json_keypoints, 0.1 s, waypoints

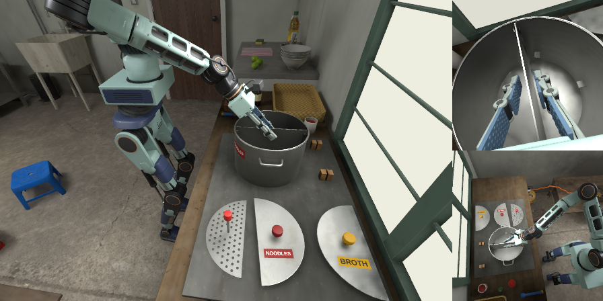R 543 -228 166, 67 -3 -74, -4 -100 0, 26. Base. Camera 452 -864 587, -8 78 -63, 100 8 -3
{"arm": {"points": [462.6, -223.6, 255.1, 543.7, -204.5, 165.6, 541.6, -250.5, 165.8]}, "base": [0.0, 0.0, 0.000]}

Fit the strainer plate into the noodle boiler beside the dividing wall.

{"arm": {"points": [455.7, -223.0, 301.6, 536.9, -204.3, 212.2, 534.6, -250.3, 212.4]}, "base": [0.4, 0.2, 0.000]}
